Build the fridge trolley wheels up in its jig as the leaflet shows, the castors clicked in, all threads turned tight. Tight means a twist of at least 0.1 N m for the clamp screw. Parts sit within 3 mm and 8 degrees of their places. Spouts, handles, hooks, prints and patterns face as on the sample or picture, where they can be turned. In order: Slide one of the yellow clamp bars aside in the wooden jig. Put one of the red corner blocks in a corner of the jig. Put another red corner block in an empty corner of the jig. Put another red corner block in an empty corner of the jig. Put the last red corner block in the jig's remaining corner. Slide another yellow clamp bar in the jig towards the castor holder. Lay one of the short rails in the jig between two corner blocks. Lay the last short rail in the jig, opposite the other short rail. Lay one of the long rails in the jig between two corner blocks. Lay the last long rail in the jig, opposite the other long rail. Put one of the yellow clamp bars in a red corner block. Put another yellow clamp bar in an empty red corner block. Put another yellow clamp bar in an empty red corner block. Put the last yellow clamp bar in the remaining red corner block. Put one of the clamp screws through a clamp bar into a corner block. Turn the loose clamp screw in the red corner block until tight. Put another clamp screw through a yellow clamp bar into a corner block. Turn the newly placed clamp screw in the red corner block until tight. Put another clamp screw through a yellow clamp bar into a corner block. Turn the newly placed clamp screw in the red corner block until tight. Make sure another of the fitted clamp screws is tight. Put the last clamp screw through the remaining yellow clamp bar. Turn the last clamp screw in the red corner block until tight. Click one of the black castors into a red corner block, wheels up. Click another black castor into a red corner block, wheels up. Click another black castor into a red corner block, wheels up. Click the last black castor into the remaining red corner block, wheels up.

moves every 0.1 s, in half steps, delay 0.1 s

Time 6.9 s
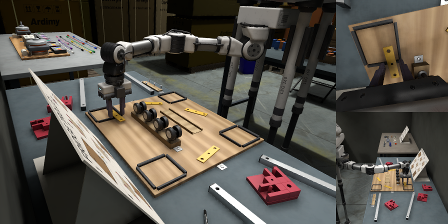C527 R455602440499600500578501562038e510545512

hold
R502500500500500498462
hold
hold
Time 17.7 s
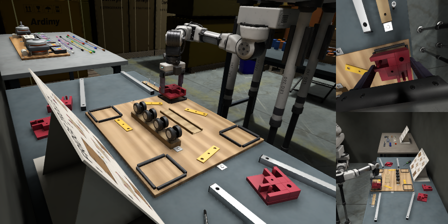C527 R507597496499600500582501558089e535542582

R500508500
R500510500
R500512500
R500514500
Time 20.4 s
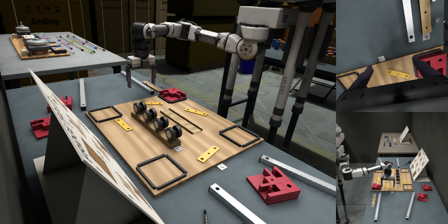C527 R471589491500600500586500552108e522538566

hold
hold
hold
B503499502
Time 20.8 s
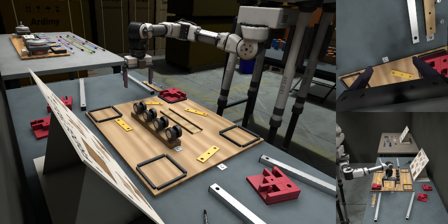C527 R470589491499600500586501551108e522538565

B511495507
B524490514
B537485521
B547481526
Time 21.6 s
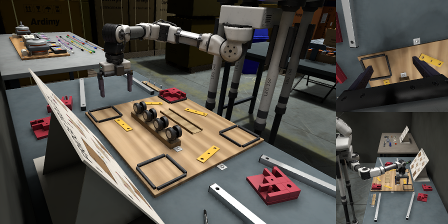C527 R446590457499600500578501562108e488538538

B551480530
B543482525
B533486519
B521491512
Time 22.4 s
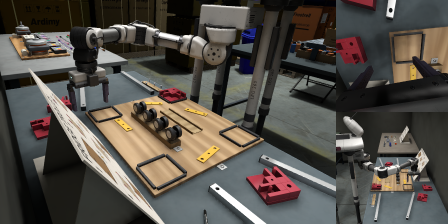C527 R434589434499600500573501569108e469538517

hold
hold
hold
R489502496
R473502489500502500500
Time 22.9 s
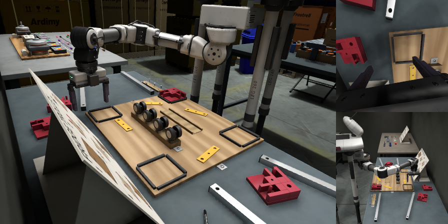C527 R433589434499600500573501569108e468538517

R448504478500504500500
R426506471500504500500
R409508466500506500500
R402510464500506502500
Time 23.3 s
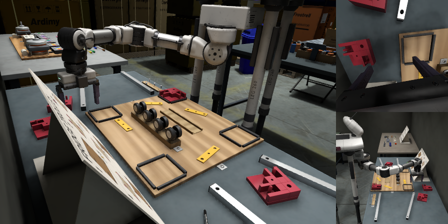C527 R421590429500600500574500567108e465539505

R406508463500506502500
R415508467
R438506476500504502500
R460504486
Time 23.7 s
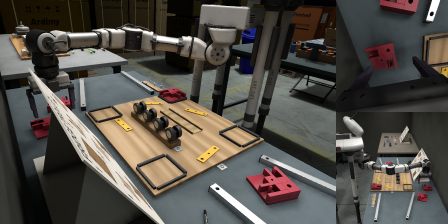C527 R403592422500600501577500564108e464540486

R482500494
R493500497
hold
hold
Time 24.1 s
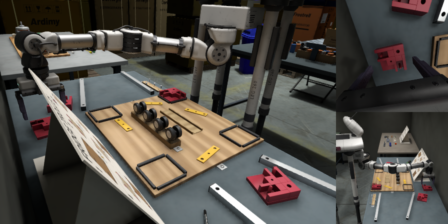C527 R399592420499600501578500563108e464540483

hold
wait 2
R496514501
R495530503
R495542503
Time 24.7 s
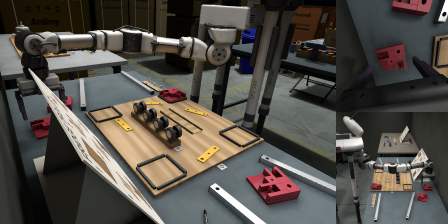C527 R399594420499600501578500563108e464542483

R496544501
R498538500
R500530500
R500516500
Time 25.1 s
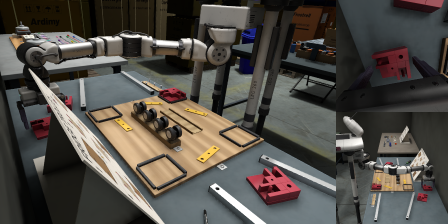C527 R398603421499600501577500563108e464546483

hold
hold
R500500500500500498460
R500500500500500498460
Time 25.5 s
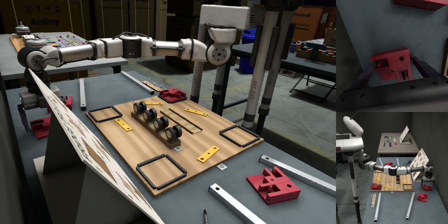C527 R398604421499600501577500563108e464546483

R502500500500500500460
hold
R500500500500502500460
R498500500500500500460
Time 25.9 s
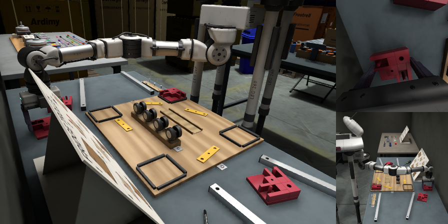C527 R398604421499600501578500563090e464546483

R500500500500500500490
R500500500500500500490
R500500500500500500490
hold
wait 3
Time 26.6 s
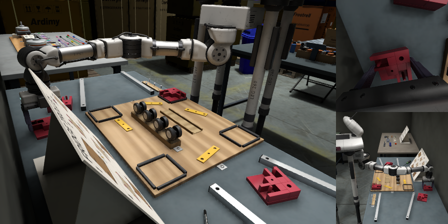C527 R398604421499600501578500563089e464546483

R502488502500498500500
R507474505500492500500
R523466511500472500500
R541468522500448500500
R556472531500430498500
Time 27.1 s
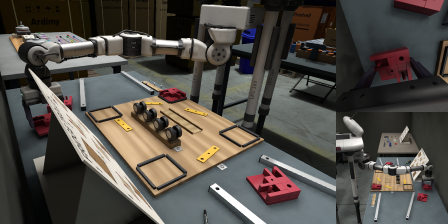C527 R401599422499600501568500574089e464543491

R563480536500422498500
R567486535500418498500
R567488535502416498500
R567492537502414500500
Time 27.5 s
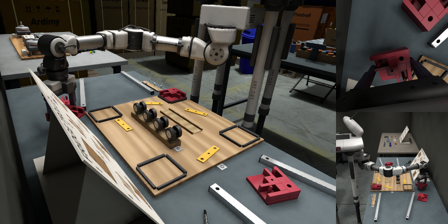C527 R414595430499600500517500599089e465541507

R567494537500416500500
R562494532500422498500
R553496528500432498500
R539498520502452498500
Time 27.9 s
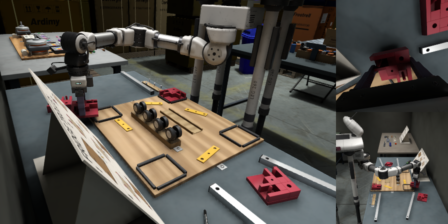C527 R428594437499600500459500591089e469541519

R523498513502470500500
R511498504500486500500
hold
R500500500
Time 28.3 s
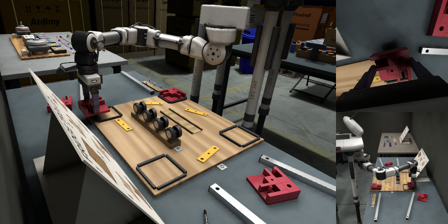C527 R432593439499600500442500581089e470541522

hold
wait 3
R509500506
R519502514
R532506524e513510532
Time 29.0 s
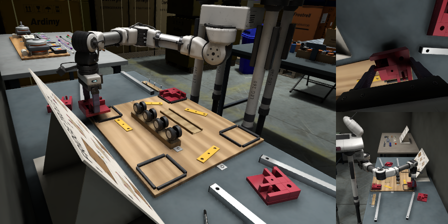C527 R433594440499600500442500582089e471541524

R539510529
R529512522
R515514511
R507512503
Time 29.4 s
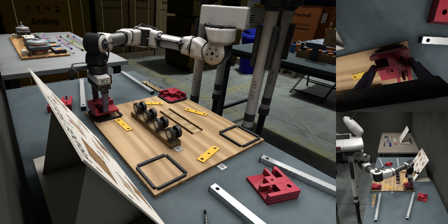C527 R439596445499600500442500582089e473543530

R502510500
R500506500
R500506500
R500510500
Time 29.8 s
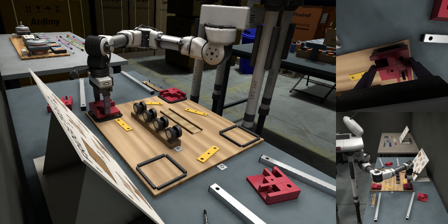C527 R440598445499600500442500582089e473544530

R500514500
R500516500
R500514500
hold
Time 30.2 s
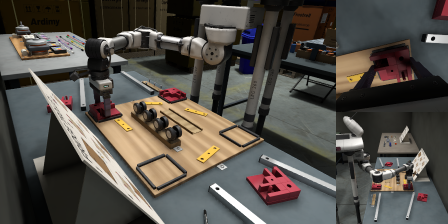C527 R440601445499600500442500582089e473545530

R500502500
hold
hold
R500502500500500500513
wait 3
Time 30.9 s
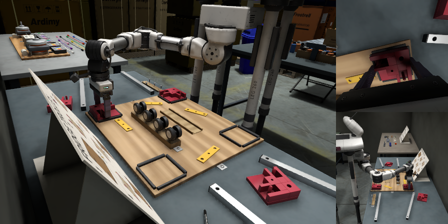C527 R440601445499600500442500582096e473545530

hold
hold
R500494500
R500480500
R495464503500500500506
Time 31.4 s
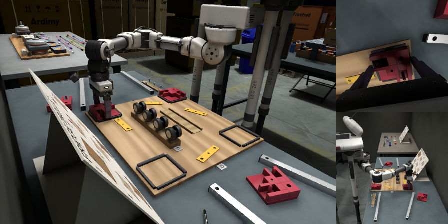C527 R440601445499600500442500582102e473545530

R487450507
R463454516502502500500
R431470531502504500500
R409490542500508500500
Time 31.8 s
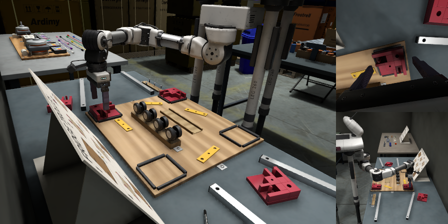C527 R434591448499600500443499582108e473540529

R399500546500512500500
R397506546500516500500
R397508546500522502500
R403508545500524502500
